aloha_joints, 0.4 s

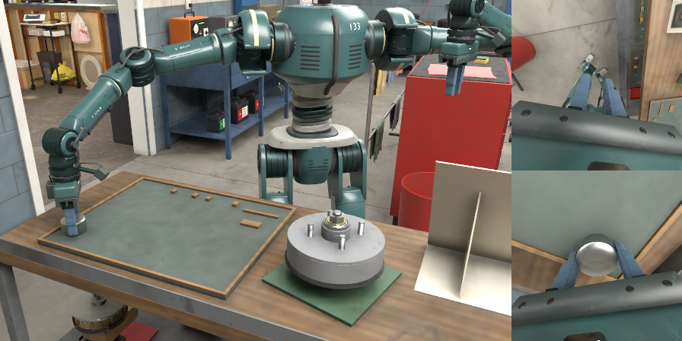R joints 57 79 -86 49 -75 64 52, 335 -699 889, 0 -1 -100, 100 9 0, 57. L joints 89 72 -63 134 -71 109 98, 300 271 1169, 0 0 -100, 54 -84 0, 22. Torso joints 490. Base. Camera 1386 -431 1444, -91 16 -39, 17 99 0
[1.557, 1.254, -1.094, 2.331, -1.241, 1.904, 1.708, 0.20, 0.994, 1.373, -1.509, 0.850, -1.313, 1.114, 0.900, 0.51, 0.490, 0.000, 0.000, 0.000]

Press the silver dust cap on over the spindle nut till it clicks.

[1.557, 1.254, -1.093, 2.331, -1.240, 1.904, 1.708, 0.20, 0.994, 1.380, -1.508, 0.863, -1.316, 1.110, 0.907, 0.42, 0.490, 0.000, 0.000, 0.000]
